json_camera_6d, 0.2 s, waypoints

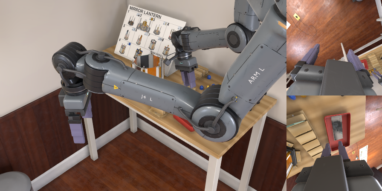R 206 -50 1395, 23 92 33, 57 16 -81, 28. L -166 84 872, 3 81 58, 5 -58 81, 94. Base. Camera 917, -3 -81 -58
{"right": {"position": [0.206, -0.050, 1.395], "rotation": [0.793, -0.371, 0.483, 0.566, 0.156, -0.810], "gripper": 0.028}, "left": {"position": [-0.166, 0.084, 0.872], "rotation": [-0.998, -0.008, 0.056, 0.050, -0.585, 0.810], "gripper": 0.094}, "base": [0.000, 0.000, 0.000]}

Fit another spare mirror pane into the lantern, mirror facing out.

{"right": {"position": [0.207, -0.085, 1.419], "rotation": [0.965, -0.176, 0.193, 0.244, 0.347, -0.905], "gripper": 0.028}, "left": {"position": [-0.167, 0.084, 0.872], "rotation": [-0.998, -0.007, 0.056, 0.050, -0.585, 0.810], "gripper": 0.094}, "base": [0.000, 0.000, 0.000]}
